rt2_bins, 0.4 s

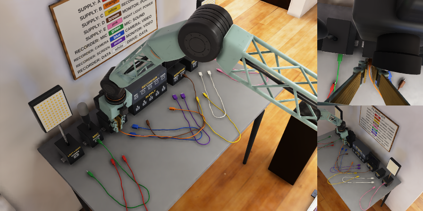R 1007 257 57, 18 0 -98, 0 -100 0, 11. Base. Camera 211 726 1168, 49 -46 -74, -72 -69 -4

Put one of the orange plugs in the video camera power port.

0 128 128 128 128 128 128 215 128 128 128
